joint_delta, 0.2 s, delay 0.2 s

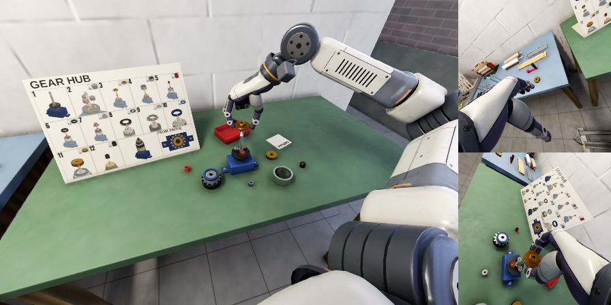R joints 128 83 -105 115 108 -72 -7, 455 -334 1020, 0 0 -100, 77 64 0, 36, tips 15 20 124, 24 71 125, 7 71 125, -9 40 59, -21 40 53. L joints -50 82 95 110 93 -98 13, 376 499 1090, 0 0 -100, -100 0 0, 96, tips 15 12 123, 21 -106 124, 4 -106 125, -13 -107 122, -28 -104 102. Torso joints 573. Base. Head -36 41. Camera 119 -49 1293, 62 -44 -65, -58 -81 0

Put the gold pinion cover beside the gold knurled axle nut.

R483572505457509466389485t500509498i499495499m500496499r499501498l500501498 L500499500500500500499500
